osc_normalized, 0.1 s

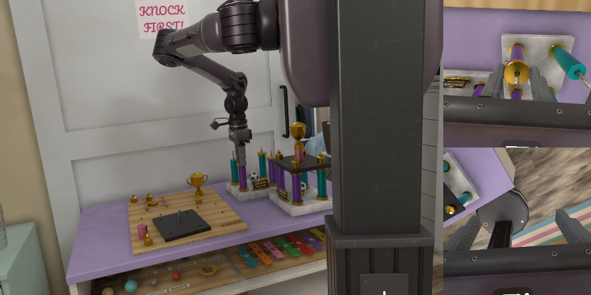R 407 -177 335, 0 0 -100, 0 -100 0, 110. L 487 289 144, 0 -1 -100, 94 35 0, 36. Base. Camera -740 181 459, 97 14 -21, 12 -99 -9

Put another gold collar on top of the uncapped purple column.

[0.000, 0.000, 0.000, 0.000, 0.000, 0.000, -1.00, 0.000, 0.000, 0.000, 0.000, 0.000, 0.000, 0.16, 0.000, 0.000, 0.000]
